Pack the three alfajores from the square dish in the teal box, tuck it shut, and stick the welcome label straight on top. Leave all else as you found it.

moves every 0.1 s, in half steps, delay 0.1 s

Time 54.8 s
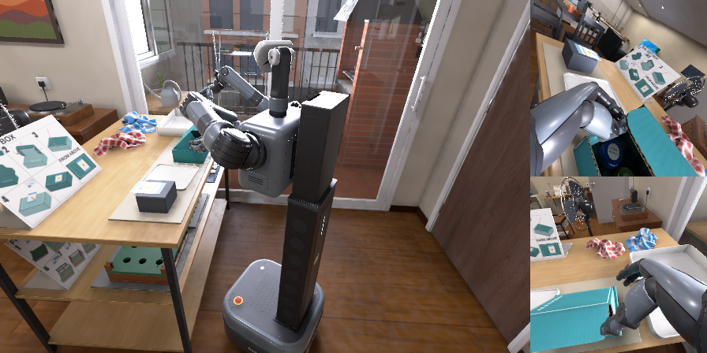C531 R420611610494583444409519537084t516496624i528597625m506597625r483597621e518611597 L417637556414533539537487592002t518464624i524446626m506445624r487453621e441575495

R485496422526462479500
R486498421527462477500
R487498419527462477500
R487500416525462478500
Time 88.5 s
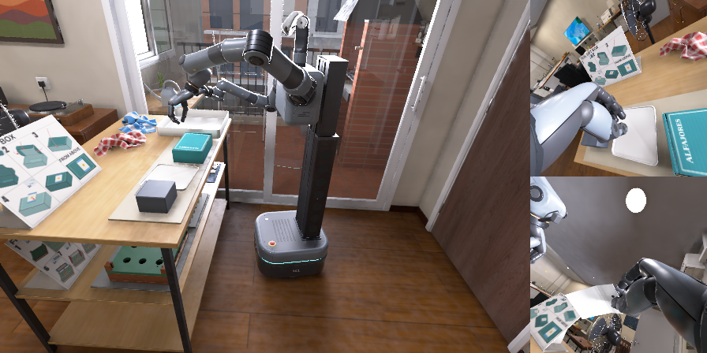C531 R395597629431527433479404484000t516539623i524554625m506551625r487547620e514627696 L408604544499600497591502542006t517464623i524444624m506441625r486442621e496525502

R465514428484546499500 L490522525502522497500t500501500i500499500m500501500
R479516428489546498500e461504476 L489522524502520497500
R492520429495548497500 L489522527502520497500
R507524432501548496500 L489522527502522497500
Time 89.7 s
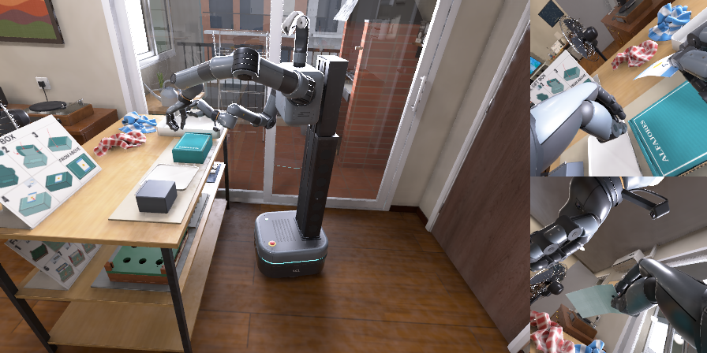C531 R406611593408531524468405499000t516539623i524554625m506551625r487547620e508642658 L402619561507600500600493495005t517464623i524443624m506442625r486442621e486538504

R557532462524538490500e462488457 L488522525502522497500
R545544470518530491500e470490465 L489524527502520497500
R530554481512520493500e489496473 L490522525502520497500
R514552493507510497500e503502485 L492516519501516498500
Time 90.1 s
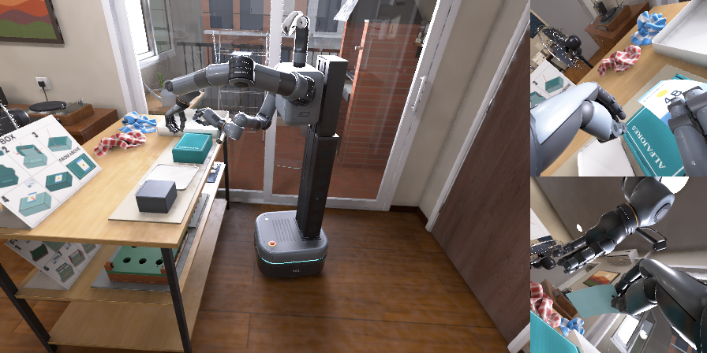C531 R418621586420531552460408493000t516539623i524554625m506551625r487547621e501640648 L399625567510599500597490477005t517464623i524443624m506442625r486442621e481546506

R504542498e506502495 L495510514501510498500
R500526500e503500499 L499506509
L499502502502502501500
hold
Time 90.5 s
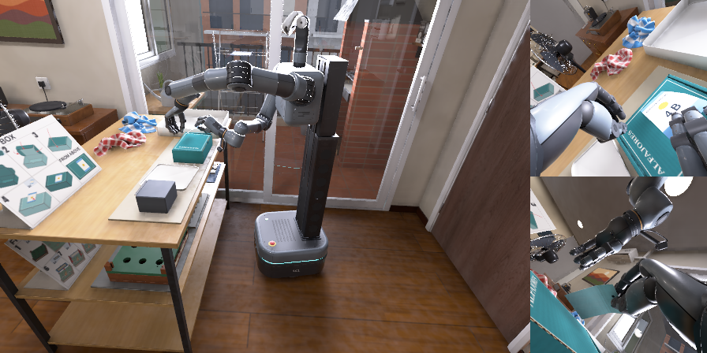C531 R418627586421530553460409493000t516539623i524554625m506551625r487547621e502640647 L398626569511599500595490472005t517464623i524443624m506442625r486442621e480548506

hold
R503512502505494503500 L502506516
R505524506510488507500 L502516533
R507526507507490500500 L503522546
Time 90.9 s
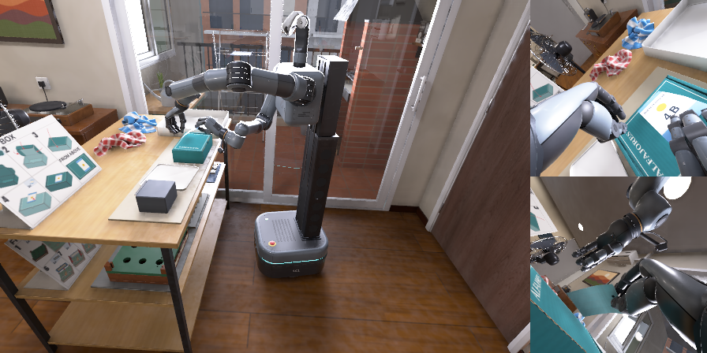C531 R419629586418526551463408488000t516539623i524554625m506551625r487547621e503640651 L398628572510599500595490472005t517464623i524443624m506442625r486442621e479549508

R505522503503494488500 L503526555
R504518501501498481500 L504528558
R503518499500500476500 L505528554e480504547
R503518499500500476500 L504530544
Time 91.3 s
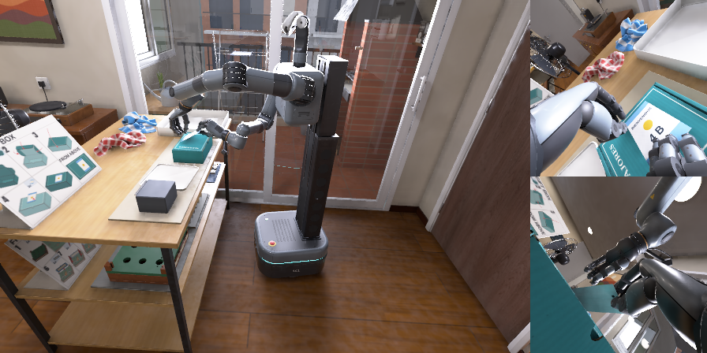C531 R420634587421536549452414486000t516539623i524554625m506551625r487547621e506642652 L399634584511599500595490472005t517464623i524443624m506442625r486442621e474551517

R504518501500500476500 L502530533
R503516499499500477500e507500497 L501530523
R502514497499500480500e492496502 L501526513
R501508498499500487500e491496503 L499522504
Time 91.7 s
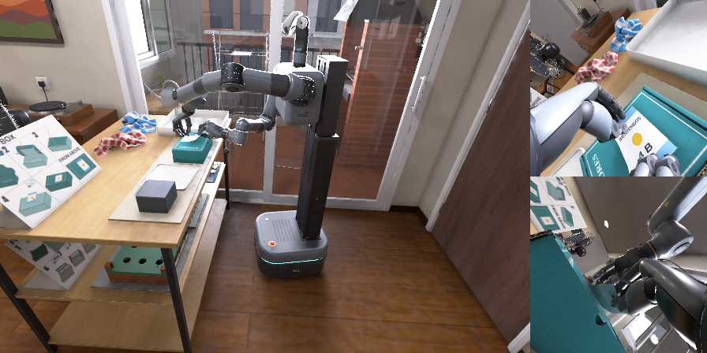C531 R421638586428549549438423486000t516539623i524554625m506551625r487547621e506642651 L399640589511599500595490472005t517464623i524443624m506442625r486442621e472554522

L502520501
L500518500
L500516500
L503514499i500498501
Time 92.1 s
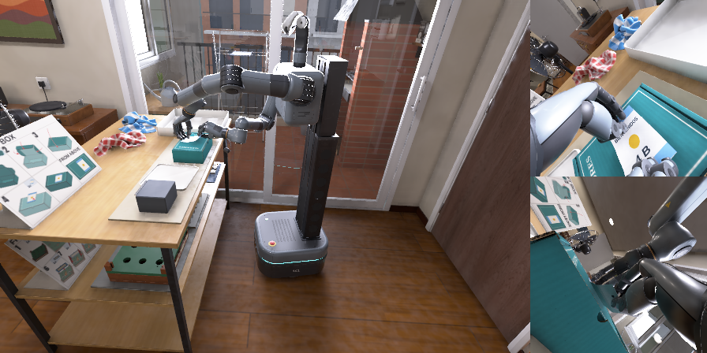C531 R421639586429551549436424486000t516539623i524554625m506551625r487547621e506642652 L399643590510600501595491472004t517464623i524445624m506444624r486442621e471555523

L503514499498500499500m500498501
hold
Li500496501
Li500495502m500497502
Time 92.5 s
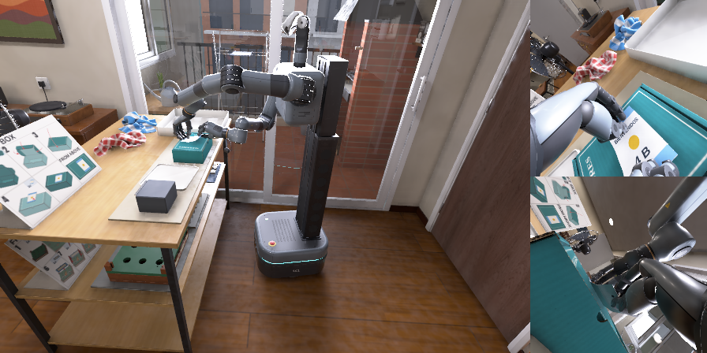C531 R421639586429551549436424486000t516539623i524554625m506551625r487547621e506642651 L399643590509600500596491472003t517464623i524445624m506444624r486442621e471555523

hold
Li501494502m500496502
R497502501
Li501493502m500496502
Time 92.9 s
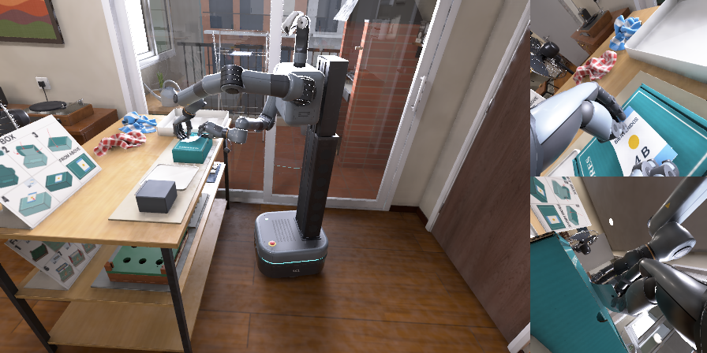C531 R421639586429551549436424486000t516539623i524554625m506551625r487547621e506642651 L399643590509600500596491472004t517464623i524445624m506444624r486442621e471555523

Li501493502
Li501492502m500495502
hold
Rt500502499i500499499m500499499 Li501492502
Rt500501500i500499500m500499500 L501514498m500495503
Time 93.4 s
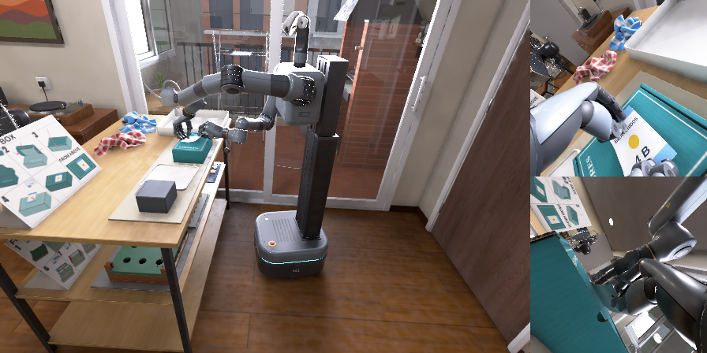C531 R421639586429551549437424486000t516539623i524554625m506551625r487547621e506642652 L399643590509600500596491472004t517464623i524444624m506443624r486442621e471555523

Rt500499500i500501500m500501500r500501500 Li501492503
Rt500498500i500502500m500502500r500502500 Li501491503
Rt500497500i500503500m500503500r500503500
Rt500496500i500503500m500503500r500504500
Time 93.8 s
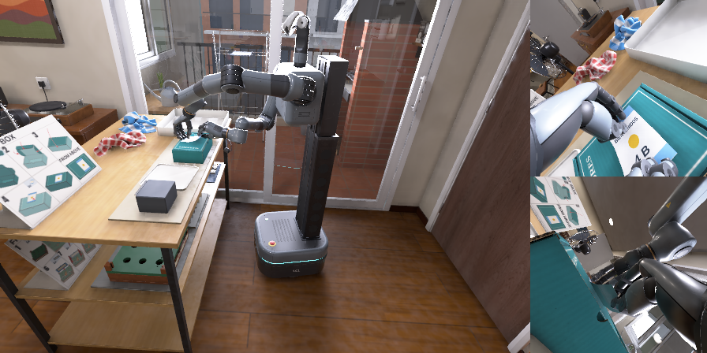C531 R421639586429551549437424486000t517538623i524555625m506552625r487548620e506642652 L399643590509600500596491472005t517464623i524444624m506443624r486442621e471555523

Rt500490500i501508500m500511500r499511501 Li501491502
Rt500488500i501508500m500511500r499516501
Rt499489500r499512500 Li501490502
R499500502t499491500
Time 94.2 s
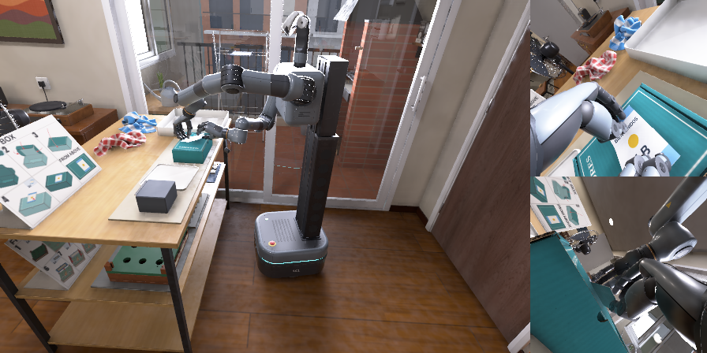C531 R421639586429551549437424486015t518530623i525562624m506562625r486559621e506642652 L399643590509600500596491472005t517464623i524443624m506443624r486442621e471555523

Rt498494500r500502500
Lm500494503
Rt497497500
Rt497499500
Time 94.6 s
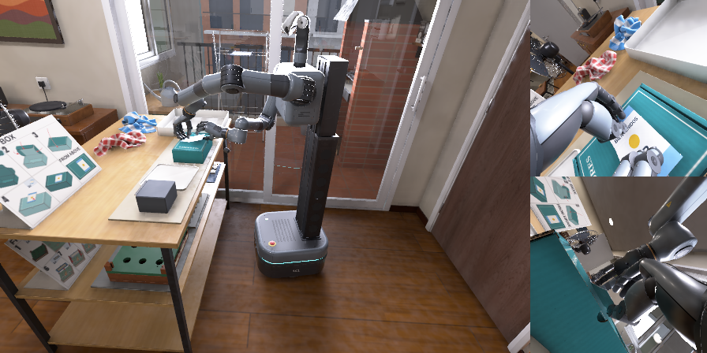C531 R421639587429550549437424486025t518524623i525565625m506565625r486565621e506642652 L399643590509600500596491472005t517464623i524443624m506443624r486442621e471555523

Rt498501500
Rt500505500 Li501491503
Rt501506500
hold
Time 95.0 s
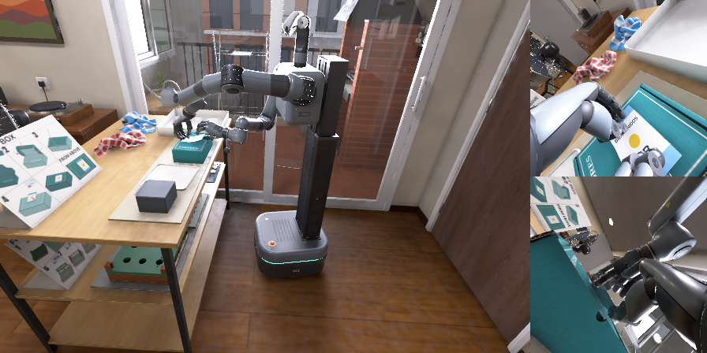C531 R421639587429551549437424486023t516525623i525565625m506565625r486565621e506642652 L399643590509600500596491472006t517464623i524442625m506443625r486442621e471555523

hold
R494504501
R493504500
Li501492502
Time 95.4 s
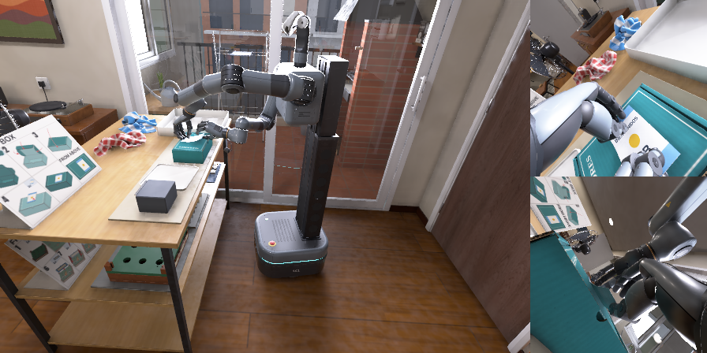C531 R421639587429551549437424486020t517529623i525565625m506565625r486565621e506642652 L399643590509600500596491472006t517464623i524442625m506442625r486442621e471555523

hold
R497502501 Lm500495502
hold
R506502499 Li501492501
R514502497
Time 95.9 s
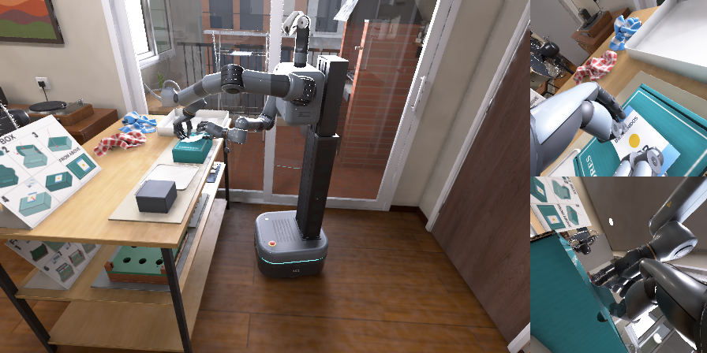C531 R421639586429551549437424486020t517529623i525565625m506565625r486565621e506642652 L399643590509600500596491472006t517464623i524442625m506442625r486442621e471555523

R521502497
R523502499 Lm500494502
R522502500
R522502500
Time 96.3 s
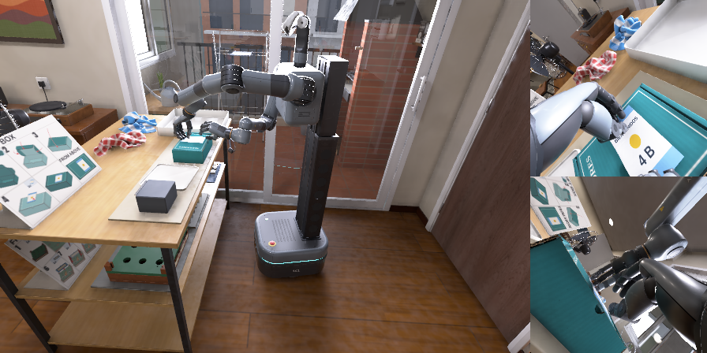C531 R427639586429551549437424486020t517529623i525565625m506565625r486565621e509642652 L399643590509600500596491472006t517464623i525441624m506442624r486442621e471555523

R524502504 Lm500495502
R525500512 L503514499i501494502
R530498530 L514510497
R533496547e521500551 L528508497
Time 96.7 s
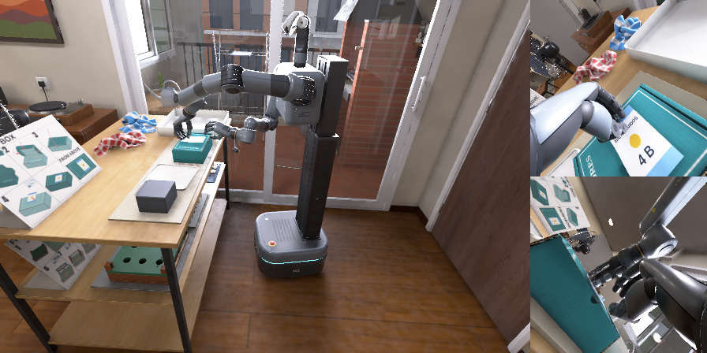C531 R433639589429551549436424486020t517529623i525565625m506565625r486565621e513643656 L400643589509600500596491472009t517464623i525439625m506440625r486442621e472554523

R520492567e520494567 L539508500
R503490584e520488577 L543510500i500500501m500500501
R493490589e519482578 L543510498m500502500
R487492583 L543510498i500504500
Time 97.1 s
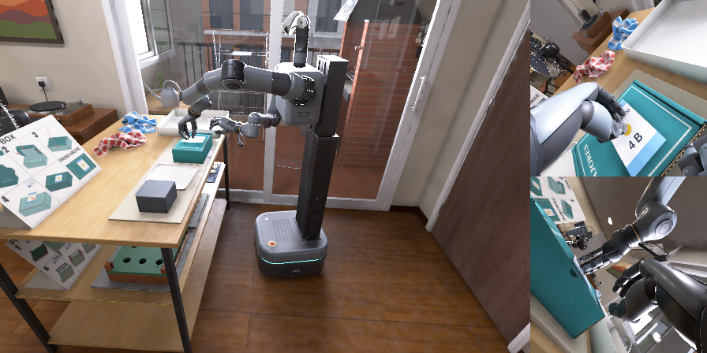C531 R435637606429551548436424486020t517529623i525565625m506565625r486565621e517641672 L408642590509600500596492472011t517464623i525435627m506438626r486442621e473549520

R489494563 L543512498m500503499
R494494542 L544512496i500505499m500503498
R497496519 L545514494i499506499
R498500506 L544512496
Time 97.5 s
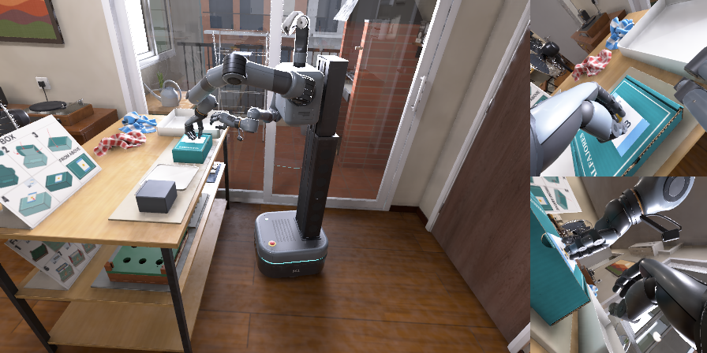C531 R434635616429551549436424486020t517529623i525565625m506565625r486565621e520638681 L416643589509600501596492472008t517464623i525438626m506442625r486442621e475544519

L540510498i500504499
L534508496
L521508497
Li500502498
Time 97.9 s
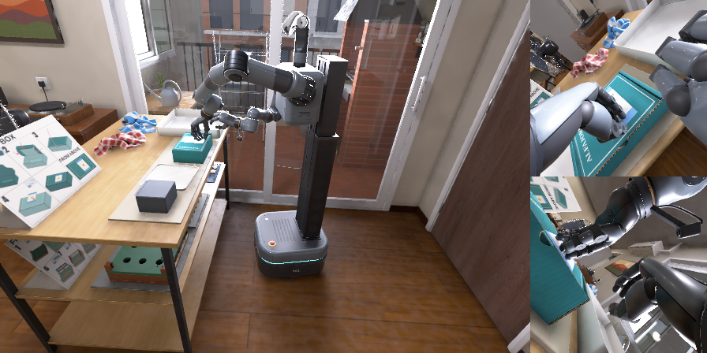C531 R434635616429551549436424486020t517529623i525565625m506565625r486565621e520638681 L422644589510600501595491472006t517464623i524442626m506442624r486442621e476542518

L506506499
Li500502498
hold
Li500499501m500500501
R503498499 Li500498501
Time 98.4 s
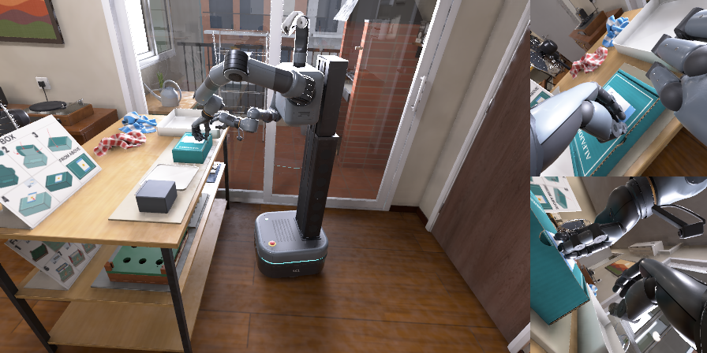C531 R434635616429551549436424486020t517529623i525565625m506565625r486565621e520638681 L423644589510599500595490472004t517464623i524444623m506443624r486442621e476542518

Li500498501
R503500499 Lm500499501
hold
R500500500 Li500498501
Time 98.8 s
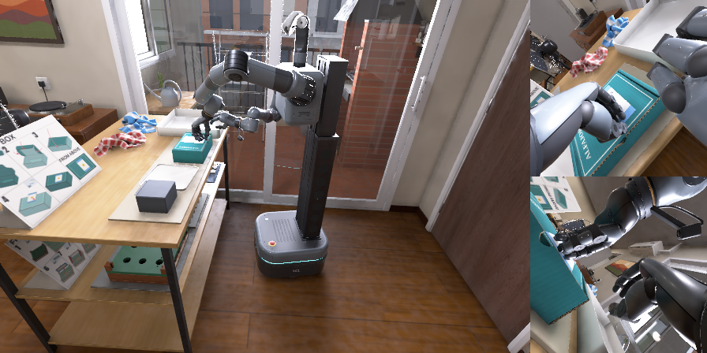C531 R434635616429551549436424486020t517529623i525565625m506565625r486565621e520638681 L423644589510599500595490472005t517464623i524443624m506443624r486442621e476542518

Lm500499501
Re486496507
Re460488516
Re444480522 Li500497501m500499501
Re439474519
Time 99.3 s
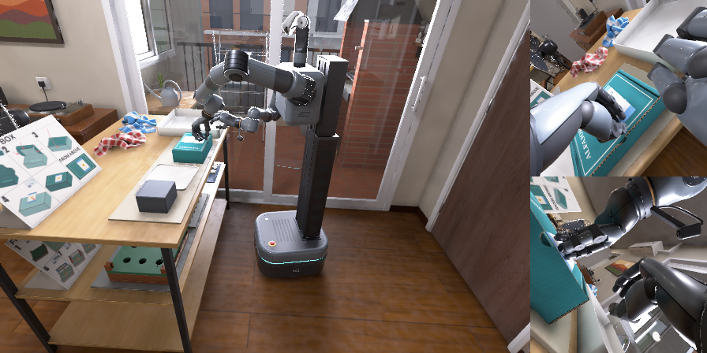C531 R434635616429550549437424486020t517529623i525565625m506565625r486565621e513635684 L423644589510599500595490472005t517464623i524443624m506443625r486442621e476542518

R499500502t500497500i500503500m500503500r500503500e443472517 L500502500t500503500i501494501m500495501r500497500
R494494508t500491500i501508500m500509500r499509500e463478516 L499488497t500508501i501488501m500488501r499492500
R492488516t500486500i501513500m500514500r499511500e484486516 L500468493t500513500i502480500m500486500r499488500
R489480524t500483500i502516500m500516500r499513500 L501442484t500516500i502482499m500483499r499485500
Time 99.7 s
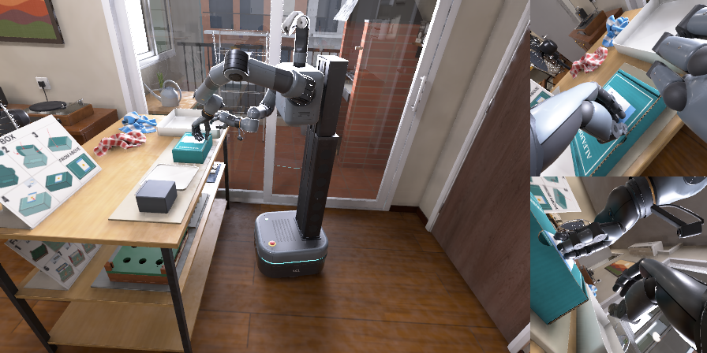C531 R433634617429551549437424486031t517523623i526570625m506571625r485571621e505630688 L423642588510599500595490472018t517469624i525435625m506435625r486437621e478540517

R486472534t500483500i502517500m500517500r499515500 L505424472t500518500i501485499m500484499r498483500
R482466544r499513500 L511426452t500518500i501487500m500483500r499486500
R479464546r499509500 L515436435t500515500i501489500m500487500r499486500
R482472534e496472531 L513456446r499490500e543480452
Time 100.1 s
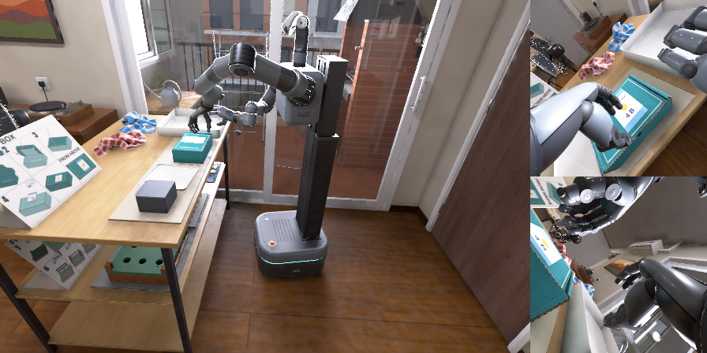C531 R430628626429551548436424486068t517505623i527589625m506589625r484588621e505625695 L425627580510600500595491472059t517490624i527415625m506415625r484418621e487534505

R491484520e489476519 L508476467i500497500m500497500
R495490504498498499500e463466516 L505486479
R497494491497494498500e403420519 L502486482
R493492510500500500500e367368518 L502486479
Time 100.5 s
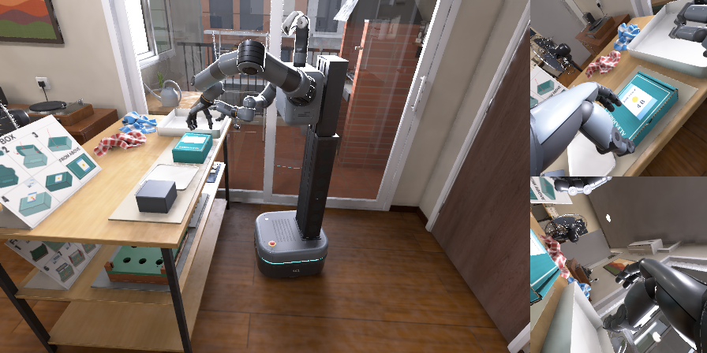C531 R428625628428552547436424486070t517504623i527590625m506590625r484590621e494614700 L426621573510599500595490472071t517497624i528410625m506410625r484410621e492532500

R490488529504506501500e388362511 L503486478
R489488527e426392498 L505486479
R493486522e450410495 L506482477
R489482527500502500500e458404494 L511468459
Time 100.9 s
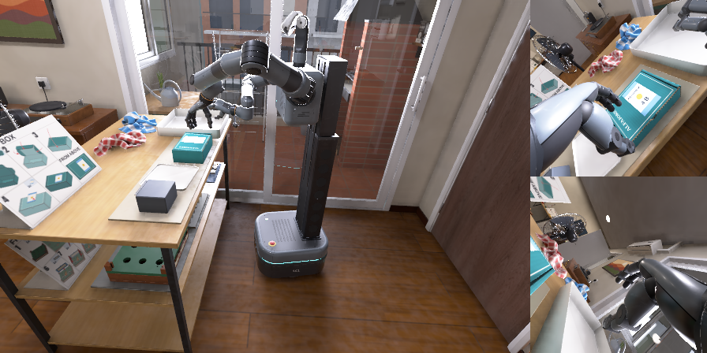C531 R426623632428550548437424485070t517504623i527590625m506590625r484590621e479594701 L427619569510599500595490472071t517497624i528410625m506410625r484410621e495531497

R484478530e467398492 L514458444
R486480524e480418494 L512464447
R492484516e486444493 L509474462
R496492509500502500500e493472496 L504486483e518500488
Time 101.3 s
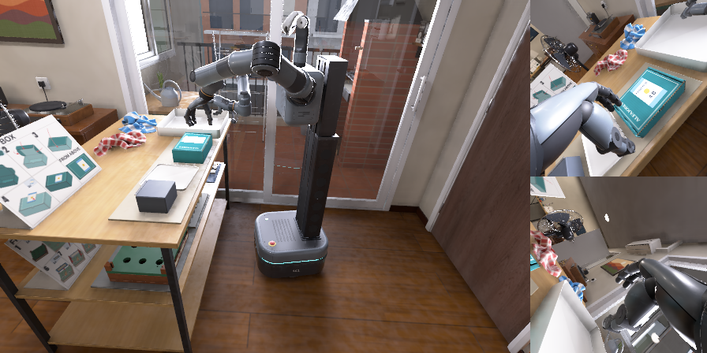C531 R423619638428550548437424485070t517504623i527590625m506590625r484590621e471571700 L429611557510600500595490472071t517497624i528410625m506410625r484410621e506532488

R498498506
L499500502
hold
hold
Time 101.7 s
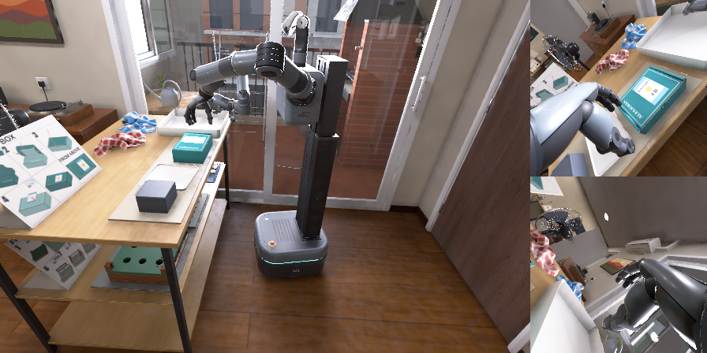C531 R423618639429550549437424486070t517504623i527590625m506590625r484590621e471570699 L430609556510599500595490472071t517497624i528410625m506410625r484410621e506531488

hold
hold
L500498500
hold
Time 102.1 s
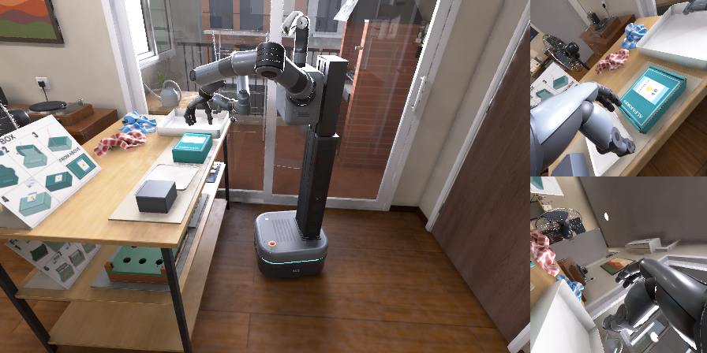C531 R423618639429550549437424486070t517504623i527590625m506590625r484590621e471571699 L430609556510599500595490472071t517497624i528410625m506410625r484410621e506531488

hold
hold
hold
hold
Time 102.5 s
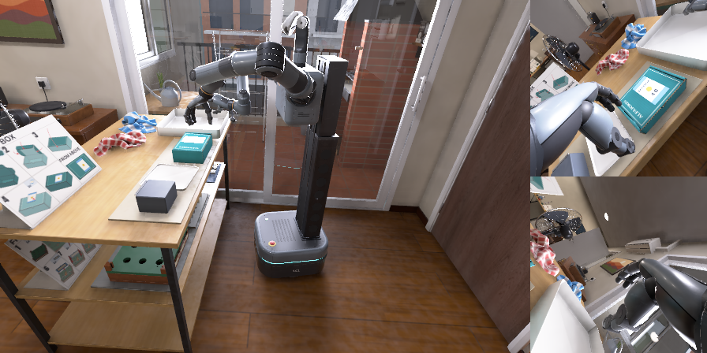C531 R423618639429550549437424486070t517504623i527590625m506590625r484590621e471571699 L430609556510599500595490472071t517497624i528410625m506410625r484410621e506531488

hold
hold
hold
hold
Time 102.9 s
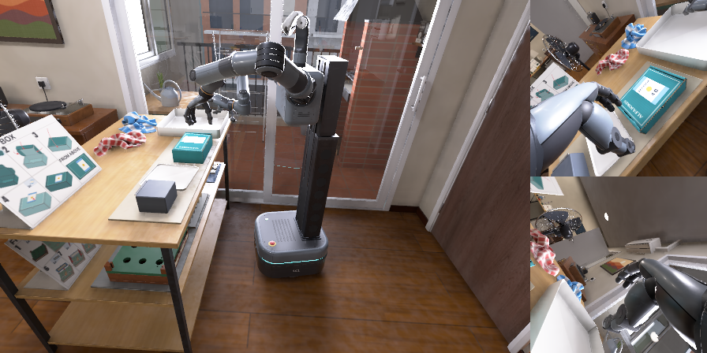C531 R423618639429550549437424486070t517504623i527590625m506590625r484590621e471571699 L430609556510599500595490472071t517497624i528410625m506410625r484410621e506531488

done
